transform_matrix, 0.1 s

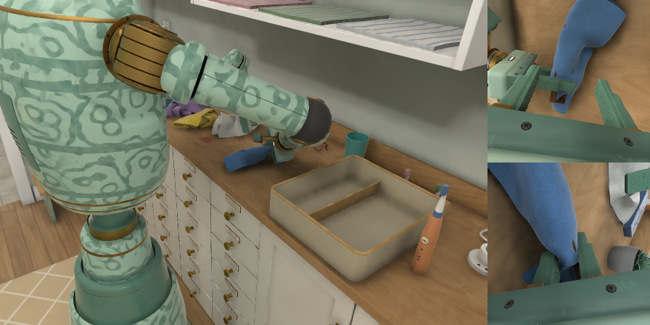R 506 -29 37, 17 76 -63, 14 61 78, 20. L 472 26 111, -14 -60 -78, 18 76 -62, 70. Base. Camera -200 -851 600, 52 70 -49, 81 -58 3
right matrix: -0.975 0.140 0.173 0.506 0.223 0.612 0.759 -0.029 0.000 0.779 -0.627 0.037; gripper: 0.020
left matrix: -0.973 0.182 -0.142 0.472 0.231 0.763 -0.604 0.026 -0.001 -0.621 -0.784 0.111; gripper: 0.070
base: 0.000 0.000 0.000

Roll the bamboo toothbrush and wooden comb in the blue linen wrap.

right matrix: -0.975 0.140 0.173 0.506 0.223 0.612 0.759 -0.029 0.001 0.778 -0.628 0.037; gripper: 0.015
left matrix: -0.973 0.182 -0.143 0.472 0.232 0.762 -0.604 0.026 -0.001 -0.621 -0.784 0.111
